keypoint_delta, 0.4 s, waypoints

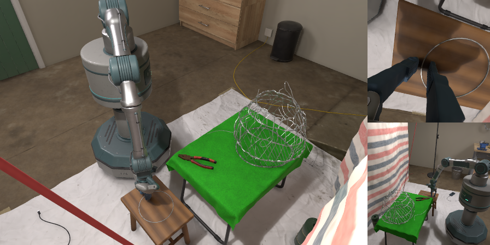R -173 1080 674, 0 100 0, 66 0 -75, 24. Camera 1394, 0 67 74, 100 0 0

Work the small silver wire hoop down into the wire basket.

R425501585
